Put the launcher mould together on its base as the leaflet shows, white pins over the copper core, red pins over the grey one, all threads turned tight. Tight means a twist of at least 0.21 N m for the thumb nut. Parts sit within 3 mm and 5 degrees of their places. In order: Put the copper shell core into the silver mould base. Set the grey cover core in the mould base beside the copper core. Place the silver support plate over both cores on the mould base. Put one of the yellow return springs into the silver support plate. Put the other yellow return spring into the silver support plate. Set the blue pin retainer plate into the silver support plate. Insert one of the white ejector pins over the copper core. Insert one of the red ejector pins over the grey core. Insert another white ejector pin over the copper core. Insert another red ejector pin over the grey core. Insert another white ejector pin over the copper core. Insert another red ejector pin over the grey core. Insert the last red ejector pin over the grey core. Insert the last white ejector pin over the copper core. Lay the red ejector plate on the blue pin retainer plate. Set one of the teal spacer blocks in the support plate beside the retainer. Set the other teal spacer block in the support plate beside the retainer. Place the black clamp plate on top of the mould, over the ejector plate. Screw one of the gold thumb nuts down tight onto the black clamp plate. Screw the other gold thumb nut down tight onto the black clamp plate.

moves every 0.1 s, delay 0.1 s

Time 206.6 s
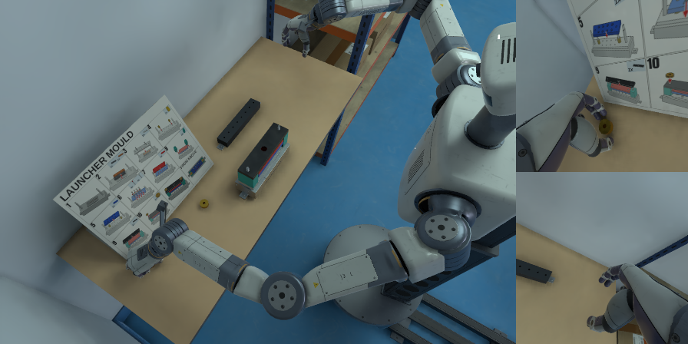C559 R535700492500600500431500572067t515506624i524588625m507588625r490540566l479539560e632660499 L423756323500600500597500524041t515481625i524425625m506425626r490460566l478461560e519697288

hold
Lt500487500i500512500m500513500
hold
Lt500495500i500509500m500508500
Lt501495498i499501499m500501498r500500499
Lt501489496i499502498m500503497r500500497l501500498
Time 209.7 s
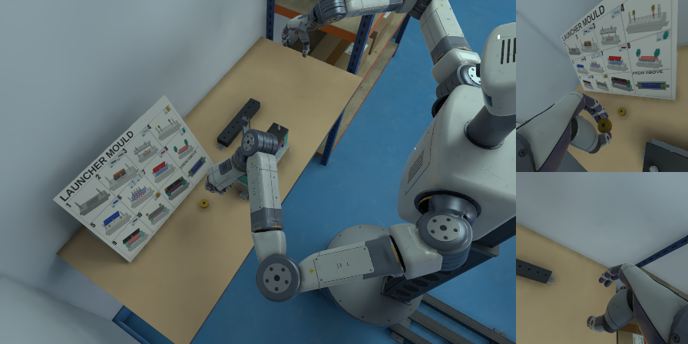C559 R535700492500600500431500572067t515506624i524588625m507588625r490540566l479539560e632660499 L482723375500600500597500524022t514471624i524434625m506434625r490457556l478458551e515692302

L534482530e492469529
L527490523e494471521
L515501513e497482512
L506508505e499493505
L501508501e500499500
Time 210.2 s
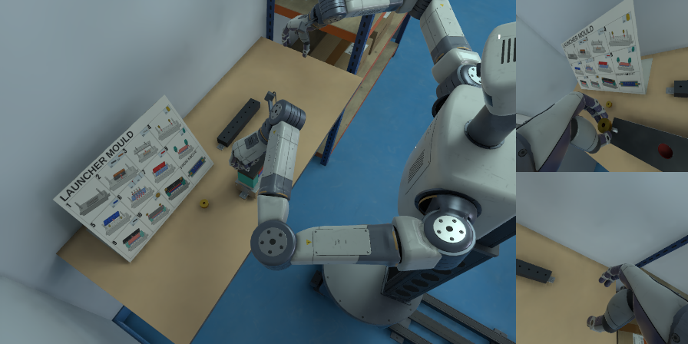C559 R535700492500600500431500572067t515506624i524588625m507588625r490540566l479539560e632660499 L496718387500600500597501524022t514471624i524434625m506434625r490457556l478458551e513681311

Le500500500
hold
hold
L500502500501501500500e499496496
L500505500502501500500e499495494
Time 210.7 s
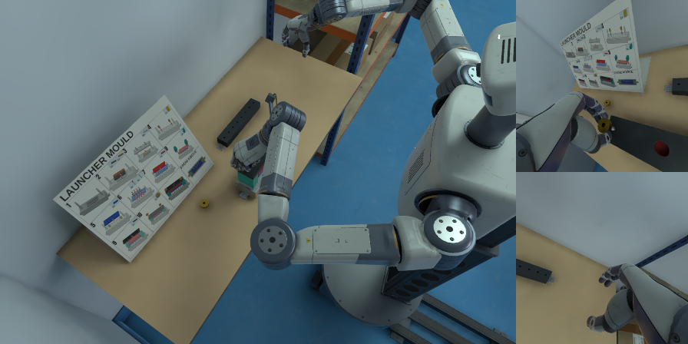C559 R535700492500600500431500572067t515506624i524588625m507588625r490540566l479539560e632660499 L496720387500600500597500524022t514471624i524434625m506434625r490457556l478458551e513681311

L500508500e500497497
L500509500e500498499
L500510500e500500499
L500508500t501491498i500504499m500504499e500502499
L500504500t500497500i500502500m500502500e500500499
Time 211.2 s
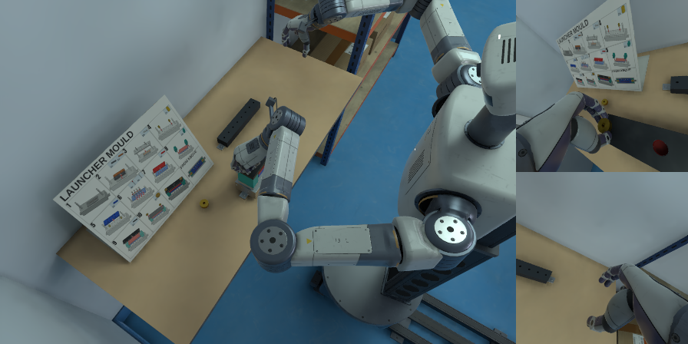C559 R535700492500600500431500572067t515506624i524588625m507588625r490540566l479539560e632660499 L496724387500600501597500523022t514471624i524434625m506434625r490457556l478458551e513680309

Lt500501500i500499500m500499500
Lt500503500i500497500m500497500
Lt500505500i500495500m500495500
Lt500517500i500482500m500482500r500502504l501502504
Li500485500m500485500r500501504l500501503
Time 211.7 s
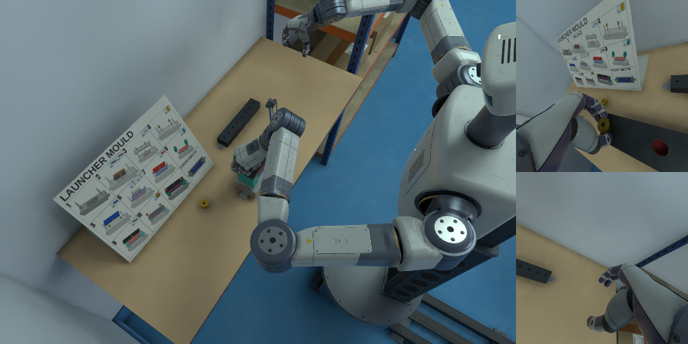C559 R535700492500600500431500572067t515506624i524588625m507588625r490540566l479539560e632660499 L496725387500600501597500523031t514475624i524429625m506430625r490457556l478458551e513680309

Li500490500r500502507l501502506
Lt501504500i500498500r500500504l500501503
Lr500500504l500500502
Lr500500502l500500502
Lr500500502
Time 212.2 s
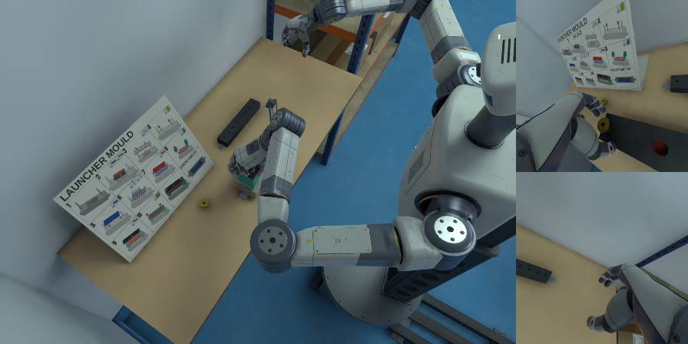C559 R535700492500600500431500572067t515506624i524588625m507588625r490540566l479539560e632660499 L496725387500600502597500523058t515490624i524416625m506416625r490459564l478460558e513680309

hold
L499500500r500501501l501500501
L498500500r500501501l501500501
L497500500
L496500499l500500501
L495500499
L495500499499500500500
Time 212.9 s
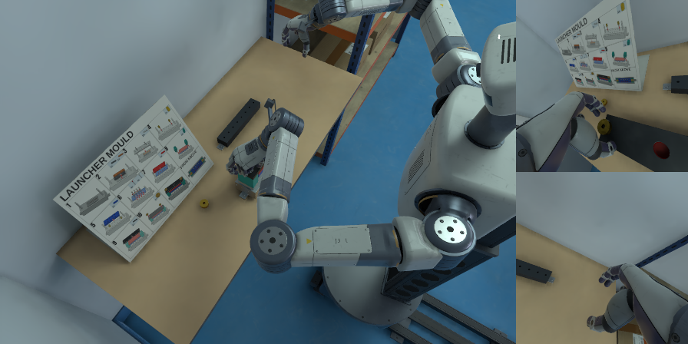C559 R535700492500600500431500572067t515506624i524588625m507588625r490540566l479539560e632660499 L495725387500600501597500523058t515490624i524416625m506416625r490460566l479461559e513680309

L495500499
L495500499
L495500499
L495500497499500499500
L493500490
